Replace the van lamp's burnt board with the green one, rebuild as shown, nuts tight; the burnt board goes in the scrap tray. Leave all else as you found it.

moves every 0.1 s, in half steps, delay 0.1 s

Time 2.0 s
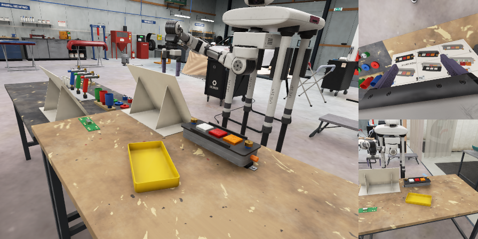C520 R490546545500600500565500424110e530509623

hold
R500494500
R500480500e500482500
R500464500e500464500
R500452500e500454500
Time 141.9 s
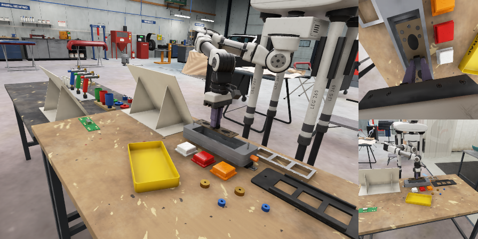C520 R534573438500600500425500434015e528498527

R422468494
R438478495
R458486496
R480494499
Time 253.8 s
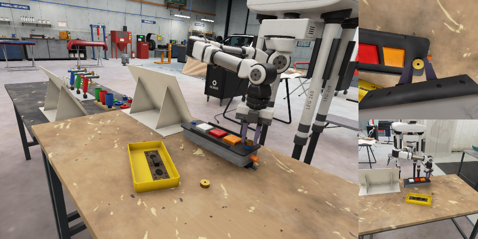C520 R564580414500600500577500437027e519507492

R500502498498620498500
R500502498498620500500
R500502498500620500500e500502498
R500502498500618498500
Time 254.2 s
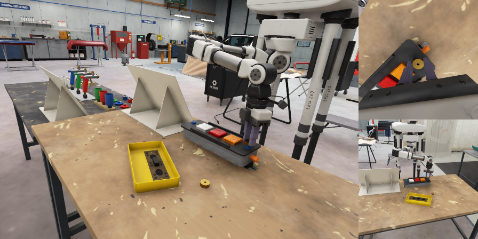C520 R564580414500600500501500400027e519506491

R500502498498618498500
R500502498498620500500
R500502498500620500500
R500502498500620500500
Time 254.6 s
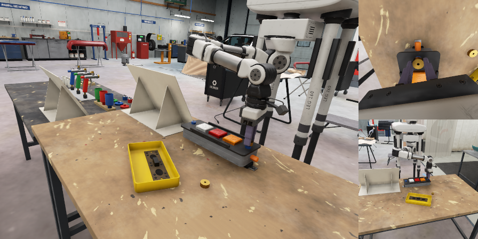C520 R564580414500600500424500435027e519506491

R500502498498618500500e500502500
R500502498498618500500
R500502498500620500500
R500502498500620500500
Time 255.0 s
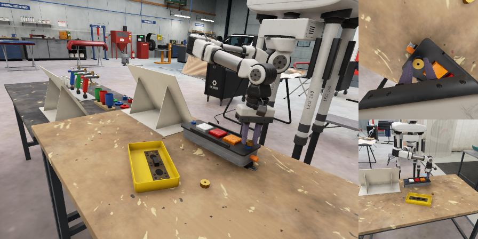C520 R564580414500600500401500516027e519505491

R500502498498618500500
R500502498498618500500
R500502498500620500500
R500502498500620498500
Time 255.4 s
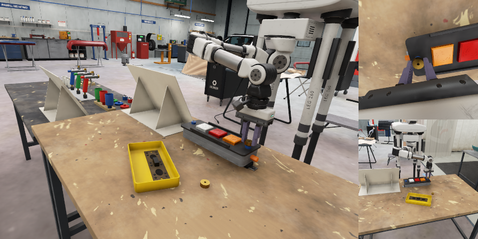C520 R564580414500600500449500586027e520503491

R500502498498620498500
R500502498498620500500
R500502498500610500500e500498500
R500502498500570500500
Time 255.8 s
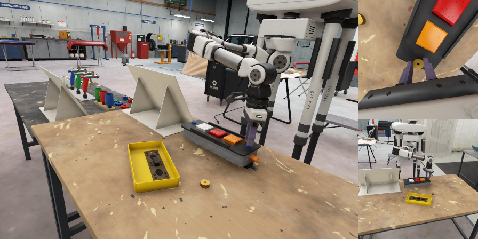C520 R564580414500600500533500594027e520502491

R500502498498528500500
hold
hold
R500500500500500500500
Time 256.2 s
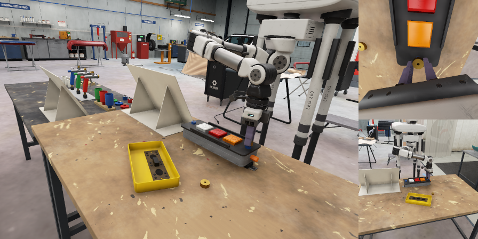C520 R564580414500600500553500585027e520502491

hold
hold
hold
R500500500500500500510
R500500500500500500509
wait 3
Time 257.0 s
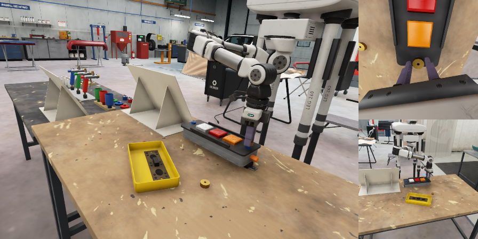C520 R564580414500600500553500585037e520502491

hold
R500500500500496500500
R500500500500458500500
R500500500500414500500
R500500500500388500500
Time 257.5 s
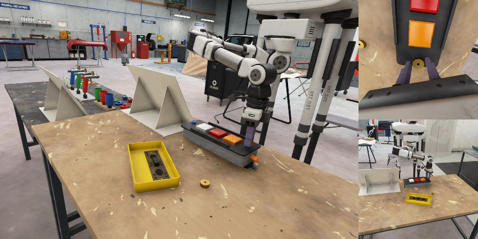C520 R564580414500600500534500594036e520502491

R500500500500382500500
R500500500500380500500
R500500500500380500500
R500500498500382500500
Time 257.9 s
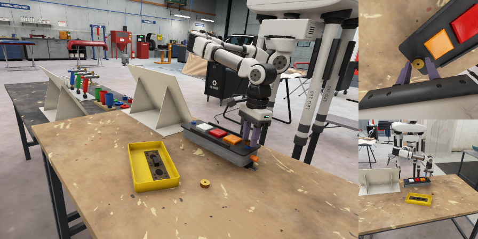C520 R564580414500600500451500587036e520503491

R500500498500382500500
R500502500500380500500e498516500
R500502502498380500500
R500500500498382500500
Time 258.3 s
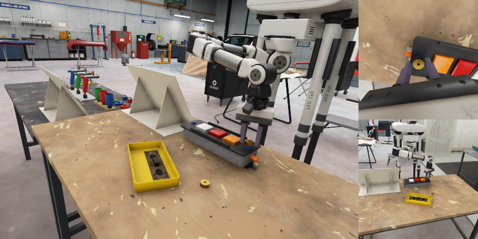C520 R564580414500600500402500518036e519506492

R500498500500382500500
R500500500500380502500
R500500500500380500500
R502500500500382500500
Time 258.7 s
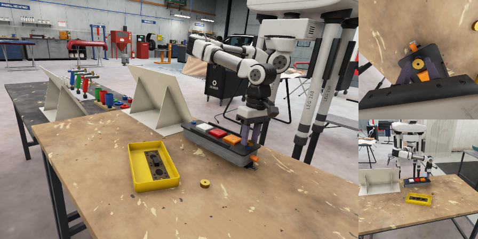C520 R564580414500600500423500436036e519506492

R500500500500382500500
R500500500500380500500e500508500
R500500500500382500500
R500500500500382500500
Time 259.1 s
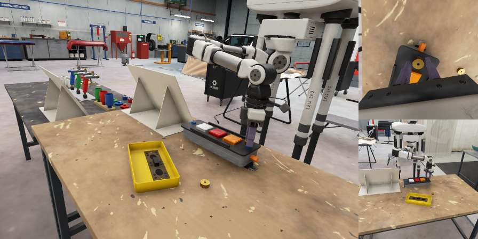C520 R564580414500600500499500400036e519507492

R500500500500380502500
R500500500500380502500
R500500500500382500500
R500500500500382500500
